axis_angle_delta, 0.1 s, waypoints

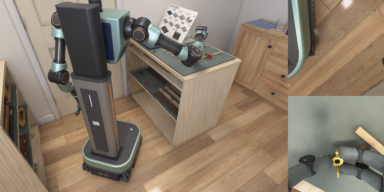R 447 -560 831, 0 0 -100, 100 -7 0, 4, tips 0 -12 129, 12 9 130, -12 9 130. L 80 286 369, 0 6 -100, 3 100 6, 126, tips 0 75 145, 12 -74 147, -12 -74 147. Base. Camera -848 -499 1480, 75 20 -62, 26 -97 0

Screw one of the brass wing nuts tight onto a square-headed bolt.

right position: 0.0 0.0 -0.1; rotation: 0.68 0.40 -0.61 0.7; gripper: 0.0; thumb: 0.0 0.5 -0.2; index: 0.0 -0.4 -0.2; middle: 0.0 -0.5 -0.2
left position: 0.0 0.0 0.0; rotation: -0.33 -0.29 0.90 0.2
base: 0.0 0.0 0.0
